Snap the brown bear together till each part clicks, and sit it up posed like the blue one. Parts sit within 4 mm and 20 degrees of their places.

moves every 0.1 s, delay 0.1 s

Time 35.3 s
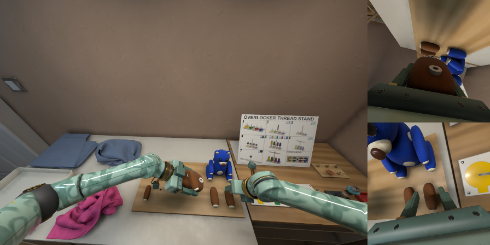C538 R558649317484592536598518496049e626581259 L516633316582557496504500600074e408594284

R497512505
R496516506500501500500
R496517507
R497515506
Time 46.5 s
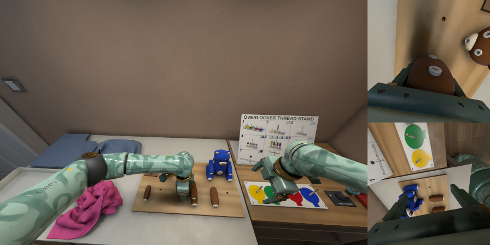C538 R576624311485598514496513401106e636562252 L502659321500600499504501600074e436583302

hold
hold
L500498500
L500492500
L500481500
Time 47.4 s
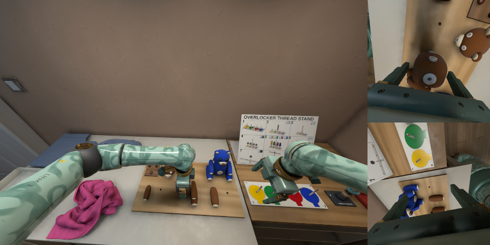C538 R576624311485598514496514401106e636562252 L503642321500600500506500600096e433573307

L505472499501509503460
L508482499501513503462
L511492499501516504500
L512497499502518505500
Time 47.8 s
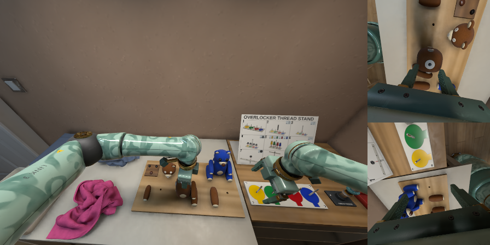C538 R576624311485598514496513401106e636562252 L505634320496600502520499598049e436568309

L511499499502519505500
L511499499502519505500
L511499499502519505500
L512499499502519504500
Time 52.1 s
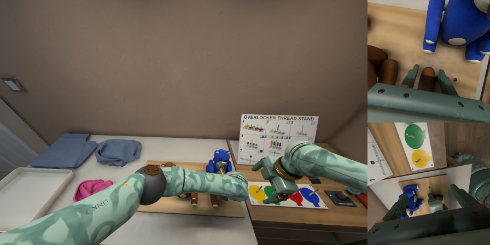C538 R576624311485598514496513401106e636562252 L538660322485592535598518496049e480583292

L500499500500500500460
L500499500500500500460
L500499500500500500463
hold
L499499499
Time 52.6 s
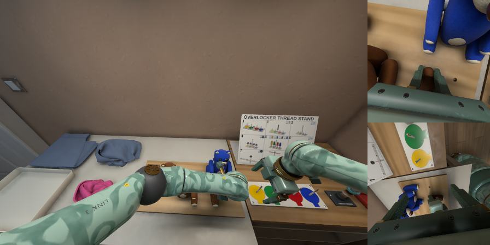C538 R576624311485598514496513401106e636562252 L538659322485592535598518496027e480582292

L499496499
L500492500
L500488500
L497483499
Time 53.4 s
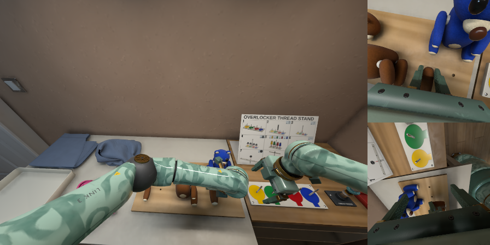C538 R576624311485598514496514401106e636562252 L535648321488593536599514495027e474579298

R480502502499500499500 L465466488499500493500
R468504504498500498500 L461467488499499492500
R457506506498500497500 L457470490499499491500
R450506507498499497500 L454477493499500490500
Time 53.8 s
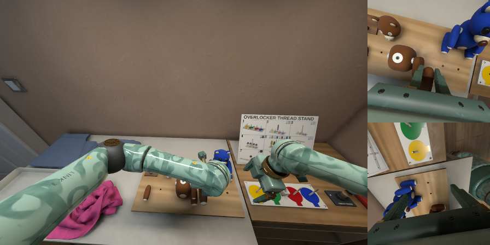C538 R566625312487598512496511401106e632567259 L520634316500594535600502496027e453573307

R447506507497499497500 L451483495499500490500
R445507506497500497500 L449488496498500490500
R445507507497500497500 L448491498499500490500
R445506507498500497500 L447492499499500489500
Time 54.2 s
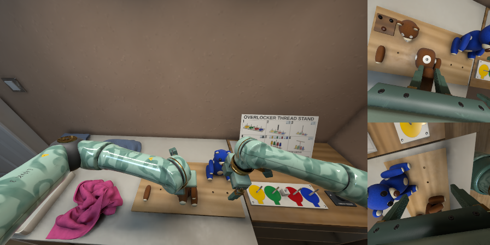C538 R544628315491599507497507400106e617574277 L500627314514593534599487495027e425570306

R445506507498500497500 L447492499499500489500
R445506506498500497500e445508528 L447492498499500489500
R446506506497499497500 L447491499500500489500
R449506506497499497500 L450491499500500489500
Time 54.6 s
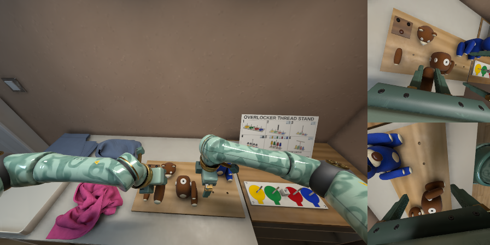C538 R521631318496600504497503400106e595578292 L478623314529590533596471495027e394568291

R455505506498500498500 L454492499499500491500
R465504504499500499500 L464494500499500493500
R478503502 L476496500500500495500
R489501502500500500500 L487498500500500497500
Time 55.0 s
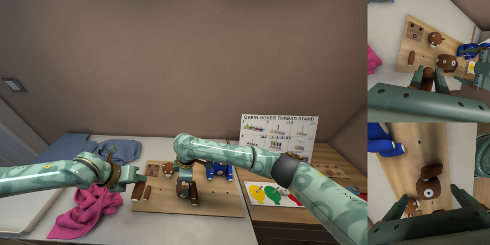C538 R504633320500600500498500400106e575578299 L460621314540586533591460496027e375560270

R497500501 L495499500
hold
hold
hold
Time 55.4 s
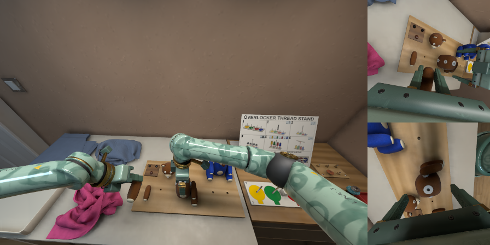C538 R502633321500600500498500400106e571578299 L458620314541585532591458495027e372558265

hold
R500504500
R500510500
R500519499
R501526500
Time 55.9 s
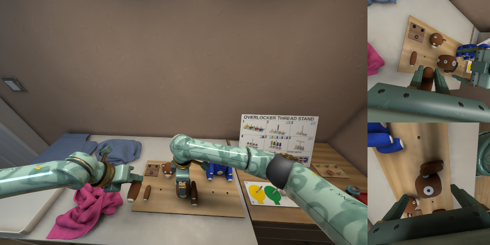C538 R502636321500600500498500400106e571581298 L458620314541585532591458495027e372558265

R501534500
R501538500500501500500
R501535499
R500528499501500500500
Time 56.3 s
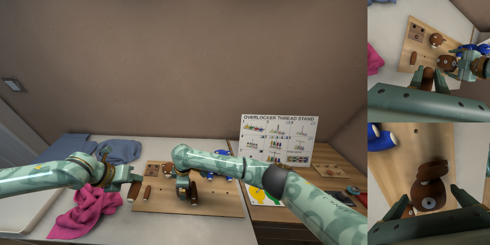C538 R502651321500600500497500400106e569588293 L458620314541585532591458496027e372558265

R500519499
R500511500
R500505500
R500503500
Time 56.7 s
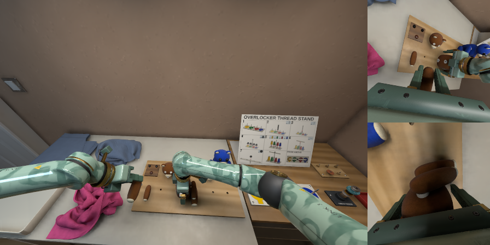C538 R502657321500600501497501400106e568591292 L458620314541585532591458495027e372558265

hold
hold
R501503499499500500460
R501503499499500500460
R501503499500500500460
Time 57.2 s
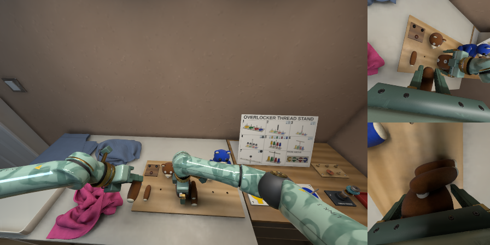C538 R502657321499600501497501400097e568591292 L458620314541585532591458495027e372558266

R501503500500500499490
R501502500500500499490
R501500500500500500490
R501496500500500500490
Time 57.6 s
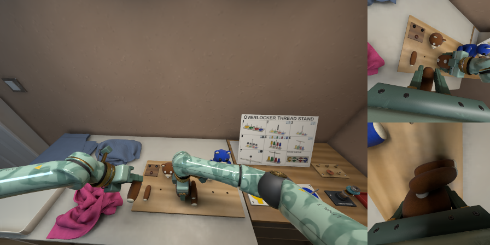C538 R502657321500600500497500400075e568591292 L458620314541585532591458495027e372558266

R501491500500500500490
R500486500 L500499499
R500484499500500502500
R500483498500500505500
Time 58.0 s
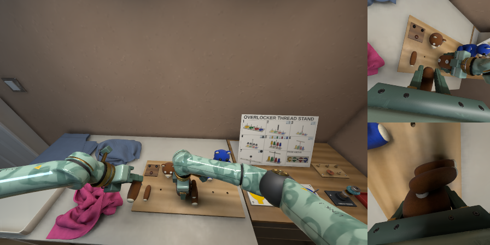C538 R502654321499600501497500400074e569589293 L458620314541585532591458495027e372558265

R500484498500501509500
R500486498501501514500
R500488497501500517500e529511486
R500488496501500519500
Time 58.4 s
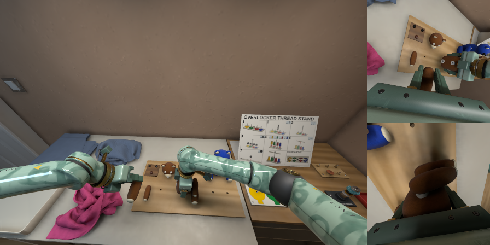C538 R502648320487599501496501400074e577589292 L458620314541585532591458495027e372558265

R500487496501501520500
R500487496501501520500
R500487496500500519500 L501499500
R500487497501500520500 L505499499
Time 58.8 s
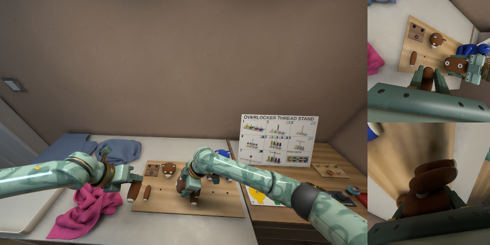C538 R502643319460592503496501400074e589594284 L458620314541585532591458495027e372558265

R500486497501500520500 L511498499
R501486496501501520500 L518496499
R501486496501501520500 L526494499
R501487496501500518500 L531493498
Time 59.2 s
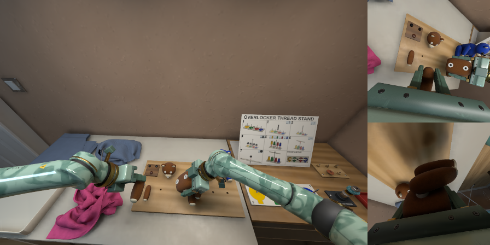C538 R502637317436576504495501400074e598597275 L462619314541585532591458495027e374559269

R501488497500500515500 L533492498
R501491498500500511500 L534492498
R500495498500500508500 L534492498e527505532
R500497499 L532492499
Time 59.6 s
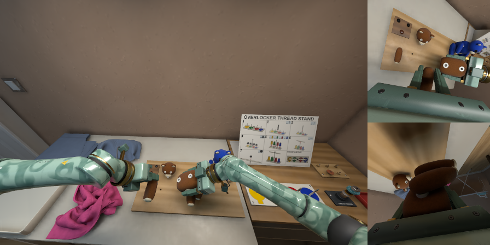C538 R502632316420560504495501400074e603600268 L476616313541585532591458496027e383564281

L528493499
R500499499500500500500 L522495499
R500500499 L514497499
L507498499500501500500
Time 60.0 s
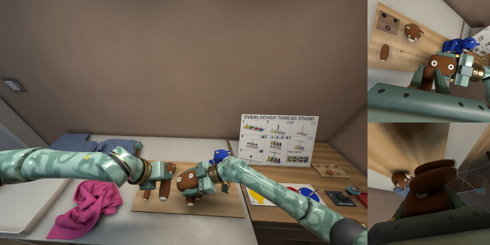C538 R502631316418557504495500400074e603600266 L488614313541585532591458496027e393565292

hold
L501499499
hold
hold
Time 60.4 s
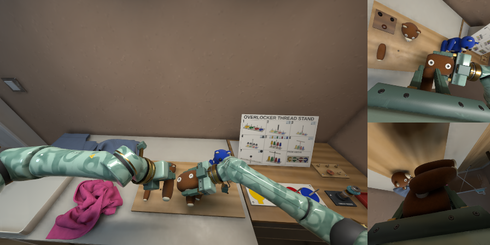C538 R502631316418557504495500400074e603600266 L490613312541585532591458495027e395565293

hold
L500501502
L502503505
L504506509
L506508513
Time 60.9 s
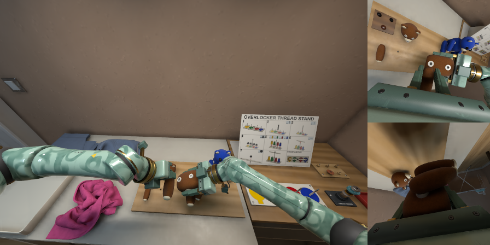C538 R502631316418557504495500400074e603600266 L490614314541585532591458495027e396565293

L506510513
L507510510
L507509506
L506508503
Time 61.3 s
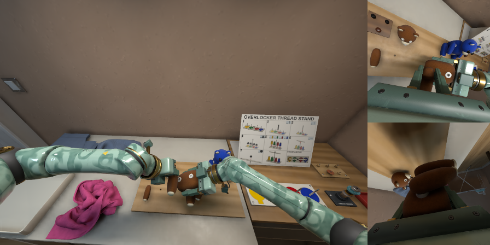C538 R502631316418557504495500400074e603600266 L493618319541585532591458495028e399567295

L505508500
L505507499
L504505499
L503503499
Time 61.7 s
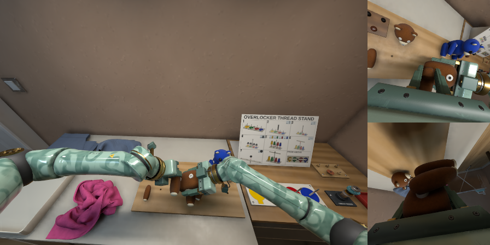C538 R502631316418557504495500400074e603600266 L496622319541585532591458495029e401570296

L501502500
hold
L500500500
hold
hold
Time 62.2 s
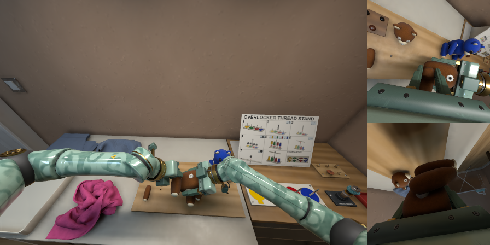C538 R502632316418557504495500400074e603600266 L496622319541585532591458495030e402571296

L502502499
L504506499
L506510499500499498500
L507512499
L508513499500500498500
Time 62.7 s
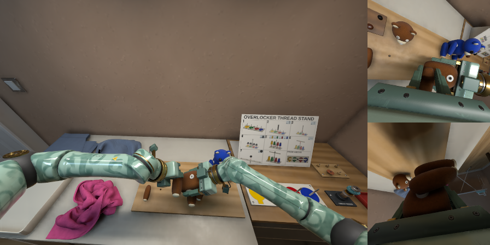C538 R504633316419559504495500400074e603600266 L497624319542585533590457495030e402572295

L509514499
L507512499499500499500
hold
L503505499
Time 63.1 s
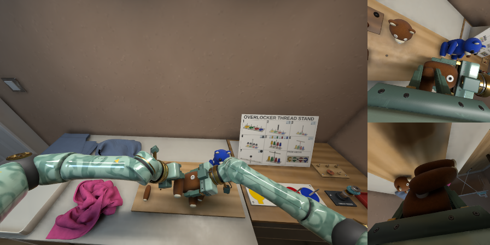C538 R505634316421561505494500400074e604600266 L498626319544584532589455495030e403574295

L500501499500500501500
L498497499500500502500
L496494499500500502500
L496494499
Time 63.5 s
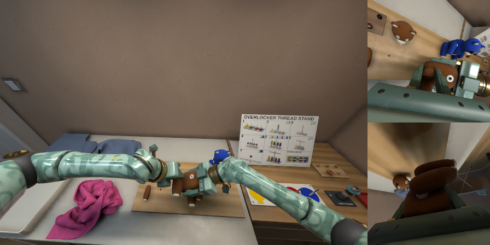C538 R503632316419559505495500400074e603600266 L497624319542585532590457495030e402572295

L496495500500500501500
L498496500
hold
hold
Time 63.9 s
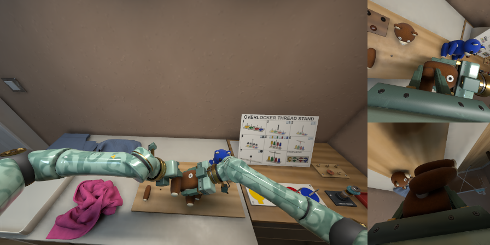C538 R502631316418557504495500400074e603600267 L496622319541585532591459495030e402570296

L499498500500500500511
hold
hold
hold
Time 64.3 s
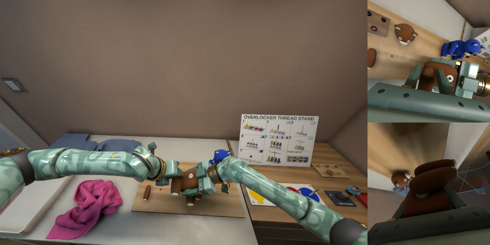C538 R502631316418557504495500400074e603600266 L495622320541585532591459495041e402570296

L499498499
L497496499
L494491500
L490485500
L485483500500500501500
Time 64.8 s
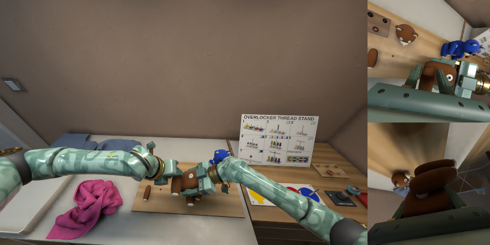C538 R502631316418557504495500400074e603600266 L494619319541585532591459495041e399567295

L480485501500500502500
L473494501500500505500
L465506502501500509500
L460520503501500512500
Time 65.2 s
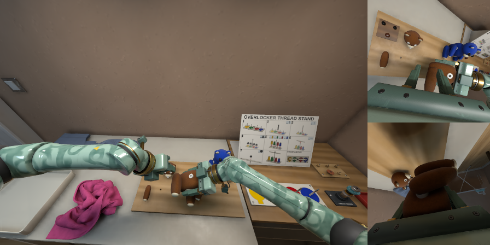C538 R502631316418557504495500400074e603600266 L486615320538587533592462495041e394563293

L459531503501500514500
L462539503500500515500
L468544502500500514500
L474547502501499513500
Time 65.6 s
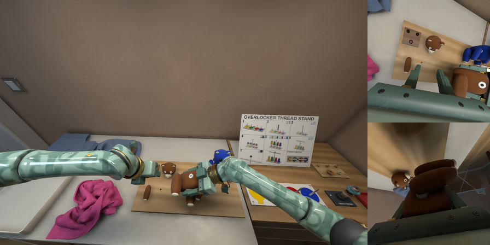C538 R502632316418557504495500400074e603600266 L469626321521592533598480495041e389564287

L480547501501499511500
L485541501501500509500
L489531500501500507500
L493519500501500504500
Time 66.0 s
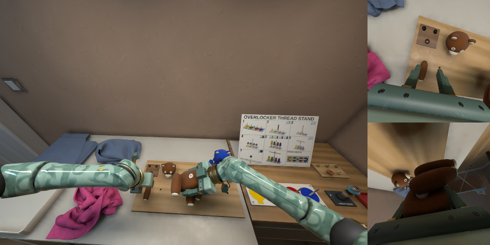C538 R502631316418557504495500400074e603600266 L460646322505594534600496495041e391572286

L497509500500500502500
L499502500
hold
hold
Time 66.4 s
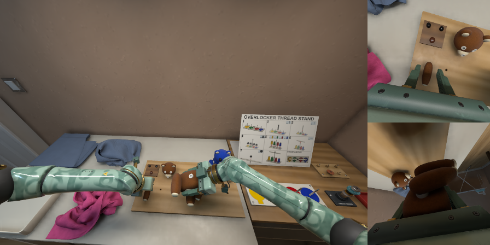C538 R502631316418557504495500400074e603600266 L458651322502594534600500495041e392574286

hold
hold
L500499499
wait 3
L501503501
L501507502
L501513504
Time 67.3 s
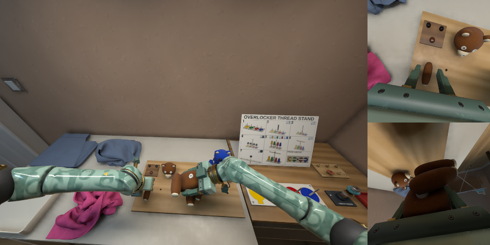C538 R502631316418557504495500400074e603600266 L458652322502594534600500495041e392574286

L501517506
L501517506
L501515505
L500511503
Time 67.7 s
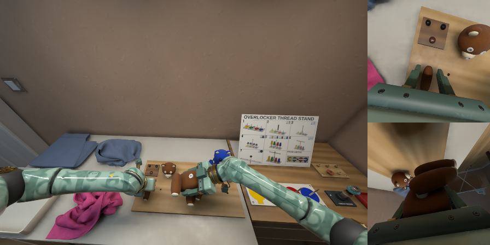C538 R502631316418557504495500400074e603600266 L459659325501594534600500495041e395577287

L500506502
L500502501
hold
hold
hold
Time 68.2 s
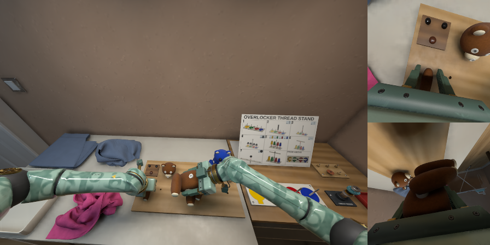C538 R502631316418557504495500400074e603600266 L459661326502594534600500495041e396579287

L500499499500500501460
hold
L500499500500500500500
hold
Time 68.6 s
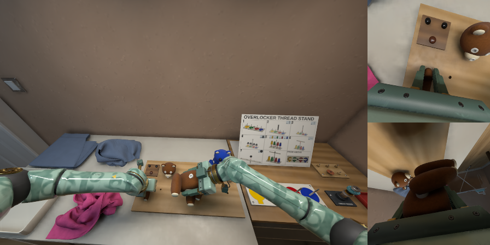C538 R502632316418557504495500400074e603600266 L459661325501594534600501495021e396579287

hold
L500496499
L500492499
L500487500
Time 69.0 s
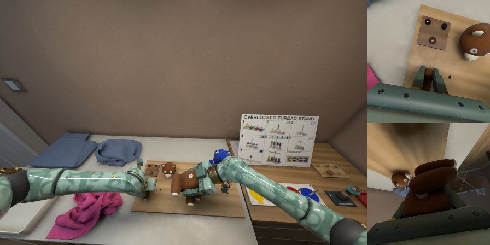C538 R502632316418557504495500400074e603600266 L459660325501594534600501495020e396578287

L502481499500501499500
L505475498500502498500
L511469496501503495500
L518463494502505491500
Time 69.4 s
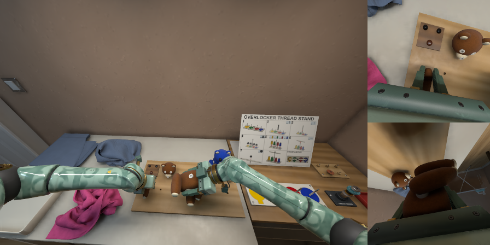C538 R502631316418557504495500400074e603600266 L460651325504594535600498493020e394575287

L524458491502508488500
L529453489502509486500
L532452488502510485500
L533453488502510485500
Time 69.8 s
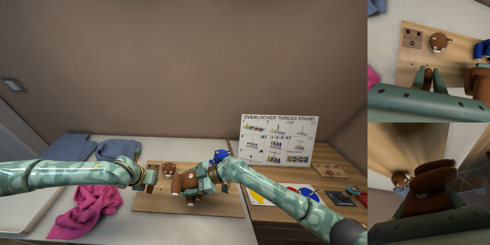C538 R502631316418557504495500400074e603600266 L471633321524590536597481482020e389569286

L535456488502510484500
L538462487502510484500
L541467487502510484500
L542473487502510485500
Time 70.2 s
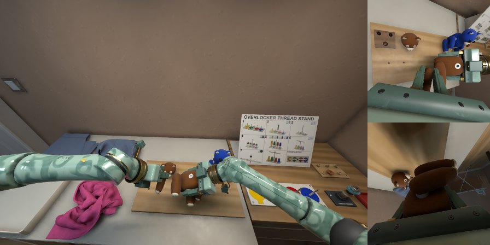C538 R502632316418557504495500400074e603600266 L486616316548581533587462468020e388565287

L537479489502509487500
L528485491502507490500
L517490494501504493500
L508495497
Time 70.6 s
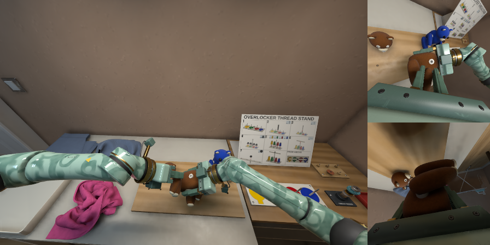C538 R502631316418557504495500400074e603600266 L500608312564571529575449457020e392567290

L503498499
hold
hold
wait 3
L501501502
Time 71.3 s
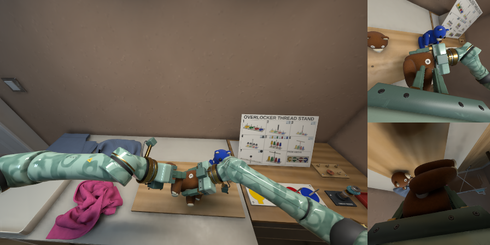C538 R502631316418557504495500400074e603600266 L501607312566570528574448457020e393568290

L504502504
L507504508500500499500
L510506511
L511508511
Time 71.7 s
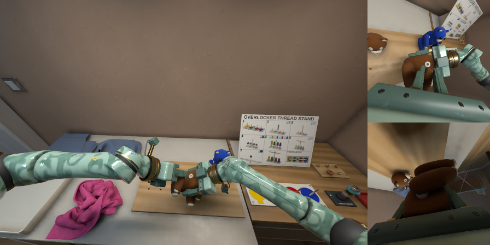C538 R502632316418557504495500400074e603600266 L504609315566569528573447457020e396569292

L511509509501499500500
L509508506
L507508503
L506507501
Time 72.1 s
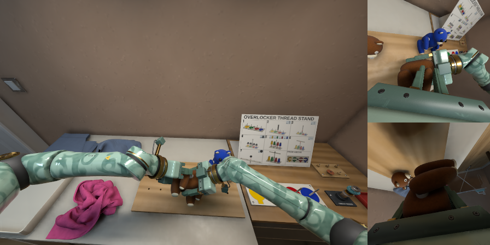C538 R502631316418557504495500400074e603600266 L508612318566569529574448457022e399572294

L505507500
L504505500
L503504499
hold
